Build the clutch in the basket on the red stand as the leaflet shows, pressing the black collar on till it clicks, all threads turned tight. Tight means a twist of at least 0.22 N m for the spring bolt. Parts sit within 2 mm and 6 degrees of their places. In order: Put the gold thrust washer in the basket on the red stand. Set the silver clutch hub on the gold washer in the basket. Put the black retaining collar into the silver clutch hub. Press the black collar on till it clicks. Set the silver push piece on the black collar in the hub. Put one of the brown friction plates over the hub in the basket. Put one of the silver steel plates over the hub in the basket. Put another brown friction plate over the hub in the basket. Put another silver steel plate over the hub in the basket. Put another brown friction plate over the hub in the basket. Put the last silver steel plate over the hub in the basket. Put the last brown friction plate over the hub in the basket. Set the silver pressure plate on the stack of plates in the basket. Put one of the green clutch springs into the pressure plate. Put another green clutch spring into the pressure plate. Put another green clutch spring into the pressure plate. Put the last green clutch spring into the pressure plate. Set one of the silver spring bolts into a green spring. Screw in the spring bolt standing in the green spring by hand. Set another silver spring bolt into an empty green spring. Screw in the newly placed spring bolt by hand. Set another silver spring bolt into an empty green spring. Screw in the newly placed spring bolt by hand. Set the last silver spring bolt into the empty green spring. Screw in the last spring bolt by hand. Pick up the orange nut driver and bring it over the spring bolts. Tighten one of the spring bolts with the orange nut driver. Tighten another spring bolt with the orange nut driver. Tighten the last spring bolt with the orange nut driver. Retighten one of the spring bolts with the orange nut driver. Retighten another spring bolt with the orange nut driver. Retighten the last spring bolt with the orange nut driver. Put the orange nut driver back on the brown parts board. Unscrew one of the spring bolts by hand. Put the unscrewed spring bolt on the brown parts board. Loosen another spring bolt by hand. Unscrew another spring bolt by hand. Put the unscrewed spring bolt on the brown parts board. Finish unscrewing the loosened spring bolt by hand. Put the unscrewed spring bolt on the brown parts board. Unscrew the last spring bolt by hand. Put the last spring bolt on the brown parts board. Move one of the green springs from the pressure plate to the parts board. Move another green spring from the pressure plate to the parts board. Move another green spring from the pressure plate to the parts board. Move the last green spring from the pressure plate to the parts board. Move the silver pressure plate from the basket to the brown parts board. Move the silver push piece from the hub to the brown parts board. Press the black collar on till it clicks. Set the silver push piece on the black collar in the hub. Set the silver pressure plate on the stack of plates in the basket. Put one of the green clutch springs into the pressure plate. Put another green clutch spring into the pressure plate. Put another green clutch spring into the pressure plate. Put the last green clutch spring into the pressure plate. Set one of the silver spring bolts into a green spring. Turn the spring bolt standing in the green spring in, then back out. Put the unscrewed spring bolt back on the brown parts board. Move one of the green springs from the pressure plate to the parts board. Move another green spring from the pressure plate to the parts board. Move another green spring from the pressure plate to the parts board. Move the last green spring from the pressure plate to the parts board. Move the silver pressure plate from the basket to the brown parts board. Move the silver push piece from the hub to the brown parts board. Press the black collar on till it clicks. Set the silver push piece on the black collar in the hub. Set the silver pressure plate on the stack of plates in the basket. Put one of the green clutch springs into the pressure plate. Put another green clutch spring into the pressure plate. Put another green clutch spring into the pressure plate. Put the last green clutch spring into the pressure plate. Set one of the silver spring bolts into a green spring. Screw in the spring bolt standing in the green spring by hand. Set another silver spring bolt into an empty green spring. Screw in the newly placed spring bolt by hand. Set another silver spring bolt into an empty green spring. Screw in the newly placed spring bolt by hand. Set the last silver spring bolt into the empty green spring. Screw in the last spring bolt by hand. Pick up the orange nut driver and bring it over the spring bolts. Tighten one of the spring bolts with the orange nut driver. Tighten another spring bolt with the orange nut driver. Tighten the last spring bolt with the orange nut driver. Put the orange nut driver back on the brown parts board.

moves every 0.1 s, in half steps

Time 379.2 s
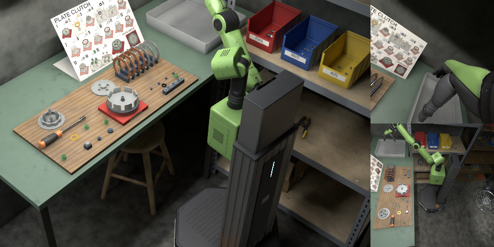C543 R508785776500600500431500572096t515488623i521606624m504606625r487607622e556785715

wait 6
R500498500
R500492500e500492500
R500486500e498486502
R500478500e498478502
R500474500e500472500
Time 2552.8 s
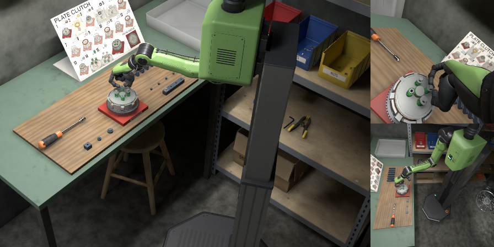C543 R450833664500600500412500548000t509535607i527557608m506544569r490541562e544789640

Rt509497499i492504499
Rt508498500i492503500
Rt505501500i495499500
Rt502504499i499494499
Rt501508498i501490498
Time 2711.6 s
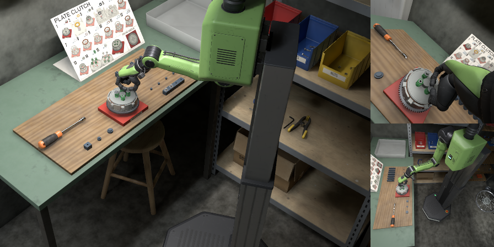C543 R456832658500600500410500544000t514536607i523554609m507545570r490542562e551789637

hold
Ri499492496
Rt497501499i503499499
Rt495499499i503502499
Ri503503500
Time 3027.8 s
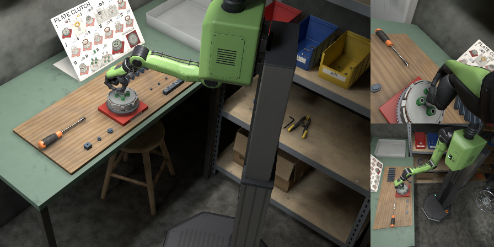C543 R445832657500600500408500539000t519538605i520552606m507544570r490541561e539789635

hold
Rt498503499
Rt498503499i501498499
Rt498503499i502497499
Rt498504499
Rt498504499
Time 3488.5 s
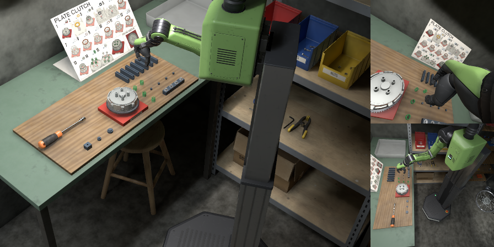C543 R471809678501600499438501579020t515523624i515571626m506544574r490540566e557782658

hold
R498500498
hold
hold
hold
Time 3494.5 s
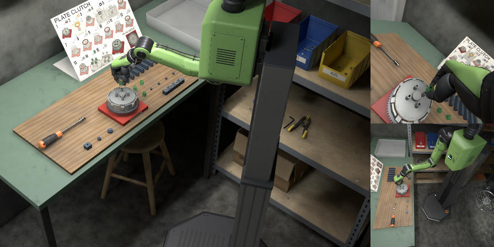C543 R449825663500600500412500548003t515533624i516560625m507544564r490542557e543789639

R504506500504496506500
R504508498505494510500
R504508498507492512500
R506508498507490512500
R506508496507490512500
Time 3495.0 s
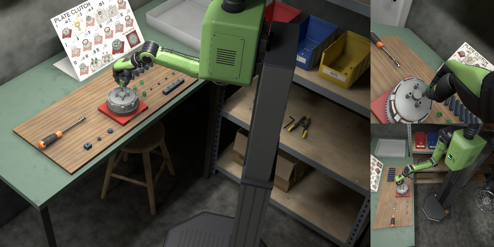C543 R450827663491599505410490541003t515533624i516560625m507544564r490542557e548789639

R508506496507492512500
R508506496507492512500
R506506496507492512500
R506506496505494510500
R502508498502496506500
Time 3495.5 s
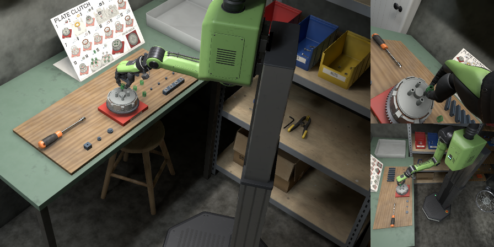C543 R451828662481598509409479535003t515533624i516560625m507544564r490542557e555789638

R498508500
R496506500500500498500
R494502502498502496500
R496500502498504496500
R496500502496504494500
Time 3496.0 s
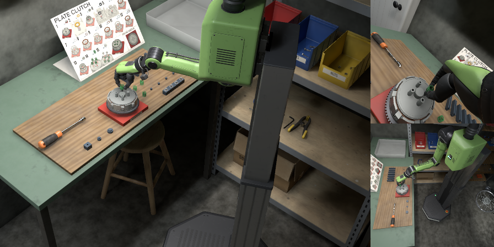C543 R451829662483598509409481536003t515533624i516560625m507544564r490542557e554789638

R496500502496504494500
R496500502496506492500
R498502500493506490500
R496502500493508490500
R496502500493508488500
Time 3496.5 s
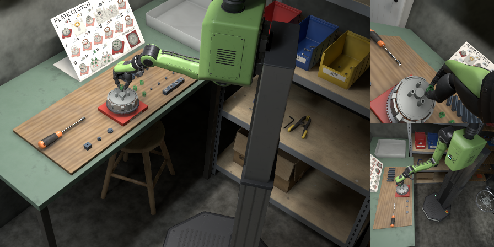C543 R450830662491599504410490542003t515533624i516560625m507544564r490542557e550789638

R498502500493508488500
R498502500493506488500
R498506500495506490500
R500510500
R500514500
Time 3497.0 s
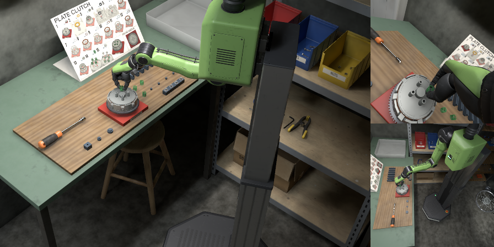C543 R450831662499600500411499546003t515534624i516560626m507544564r490542557e545789638

R500510500500500498500
hold
hold
hold
hold
Rt501504499i501496499
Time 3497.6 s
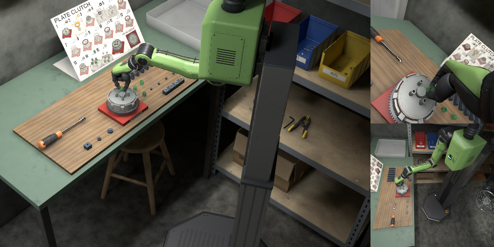C543 R450832662499600500411500546003t515534624i516560626m507544564r490542557e544789638

Rt500499500i500499500
Rt500498500i500501500
Rt500497500i499503500
Rt500497500i499504500
Rt500496500i499505500m500500502r500499502
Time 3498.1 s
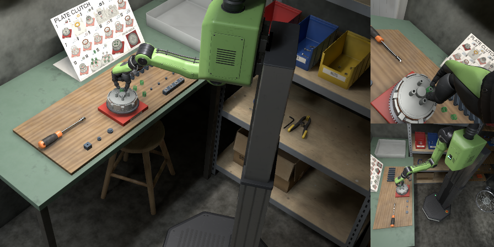C543 R450832662500600500411500546009t514530624i515564626m507544564r490542557e544789638

Ri500503500m500500504r500499505
Rr500498506
Rt501499500m500498504r500499506
Rm500498504
R500494500m500499504r500500503
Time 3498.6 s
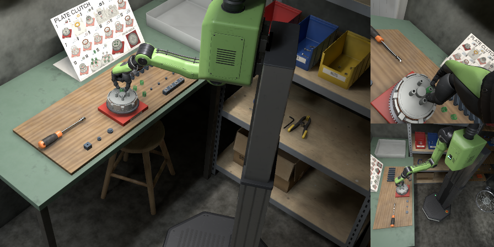C543 R450832662500600500411500546011t515528624i515567626m507542571r490540565e544789638

R500484500
R506474504500504500500t500498500i500501499
R515468511500508500500m499501501
R531486524500512500500i500501500m499501501
R548516541500518500500m500501501
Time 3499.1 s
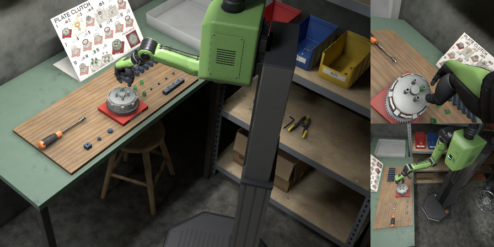C543 R454828666499600500415499552014t515526624i515568625m506543573r490540566e547789641

R561540551500520500500m500501502
R565550554500520500500m500501501
R561548553500518500500
R557542547500516498500
R546532537500514498500
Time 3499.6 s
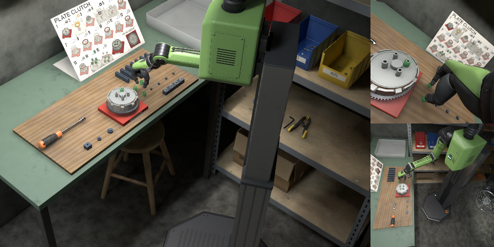C543 R470839678500600500424500565015t515526624i515568626m506544574r490540566e561785650

R532522526500510500500
R517512515
R508504508
hold
hold
hold
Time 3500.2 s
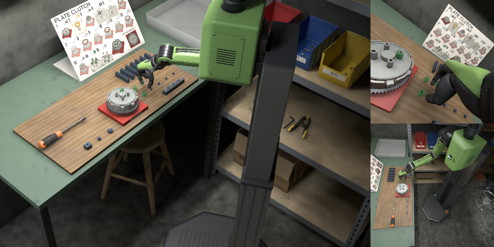C543 R473841681500600500426500567015t515526624i515568626m506544574r490540566e564784652

hold
R496512498500498500500
R494526496500496500500
R494540494500492498500
R494546494500492500500
R496542494500492500500
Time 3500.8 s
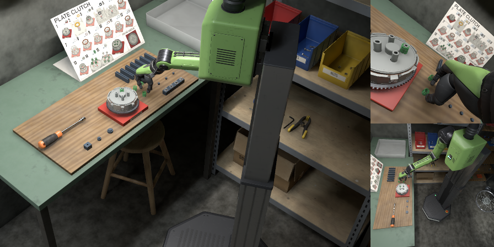C543 R472849680500600500423500564015t515526624i515568626m506544574r490540566e562785650

R500530498
R500514500
hold
hold
Rt500504500i500495500
Rt500505500i500494500
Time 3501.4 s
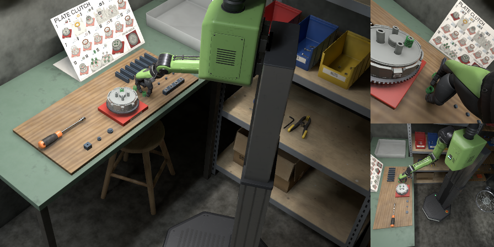C543 R472853680500600500422500563014t515526624i515567626m506544574r490540566e560786648

Ri500494500
Rt500504500i500494500
Rt500504500i501494500
Rt500504500i501493500
Ri501495498
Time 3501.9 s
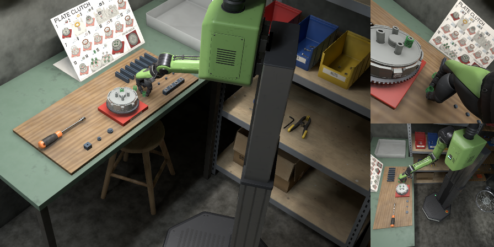C543 R472853680500600500422500563005t515531625i516560627m506544574r490540566e561786648

Rt501507498i501492497m500500497r500500497
R500500500
R500488500t501511497i501491498m500500497r500500497
R498476500500502500500m500500497r500500497
R496464498t501510498m500500497
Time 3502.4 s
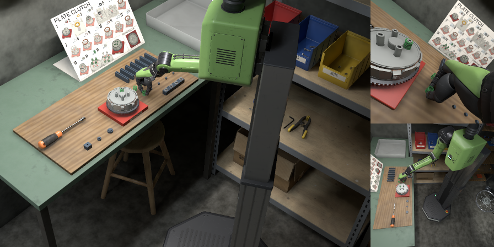C543 R471850680500600500422500563004t515532625i516559626m506544570r490540562e561785649

R490458495t501509498m500500497r500500497
R475448485502496500500
R459438476504490500500m500500497r500501498
R444432465504486500500
R435434456502482500500
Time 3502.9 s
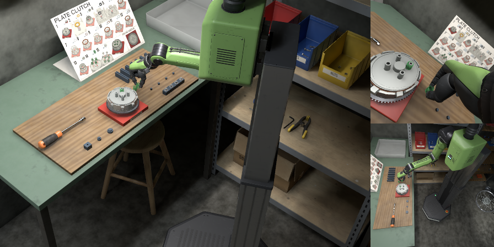C543 R464836676500600502419499559004t516532625i516559626m506544566r490541559e557786648

R433438446500480500500t500509498m500500498r500501499
R435446440500480500500
R440464435496480500500
R446480433496480498500
R461494446496484498500
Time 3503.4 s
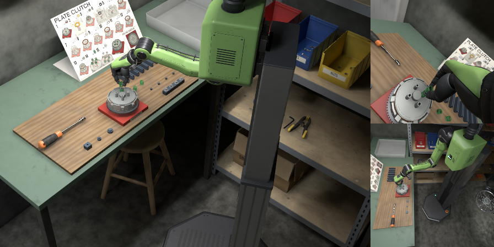C543 R448825661500600501410500544004t515532625i516559626m506544564r490542558e542789638

R474498463498490500500
R489500481498494500500
hold
R500500498
hold
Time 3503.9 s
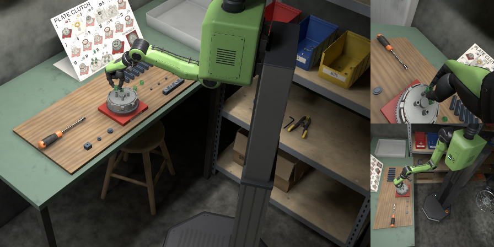C543 R445825656500600500408500539004t515532625i516559626m506544564r490542558e538789634

hold
R502504500500500504500
R502506500503498510500
R504508500505496514500
R504508498505496514500
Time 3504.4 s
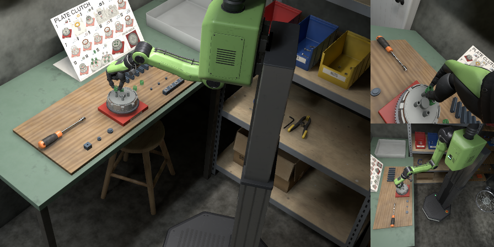C543 R445826656494600502407493537004t515532625i516559626m506544564r490542558e542790634

R506508496505496514500
R504506496505494516500
R506506498507494516500
R508506498505496514500
R506506498503498512500
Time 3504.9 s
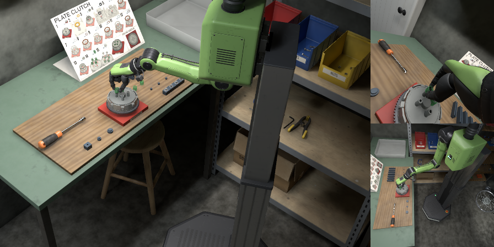C543 R446828655481598506408480533004t515532625i516559626m506544564r490542558e549790632

R502508498502498508500
R498508498
R496506500500500498500
R494504502498502496500
R494502502498502494500
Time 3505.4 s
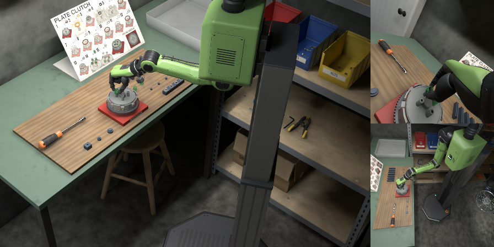C543 R445829656480598506408480533004t515532625i516559626m506544564r490542558e550790632

R496500500496502494500
R496498500496504492500
R496500502495504490500
R496500502495504488500
R496502500495504488500
